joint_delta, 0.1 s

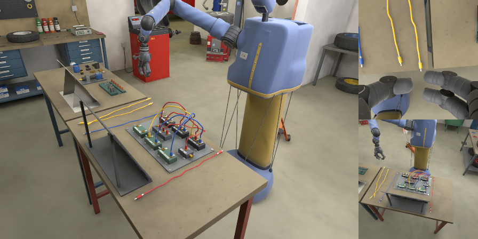R joints 135 58 -138 110 -74 17 -125, 691 -477 200, 3 0 -100, -16 -99 -1, 15, tips 0 -20 159, 15 18 160, -15 18 160. Torso joints 691. Base. Camera 1511 997 830, -52 -68 -51, -80 60 1

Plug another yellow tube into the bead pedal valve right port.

R465491487486530488388499t500500500i500500500m500500500 B500500500
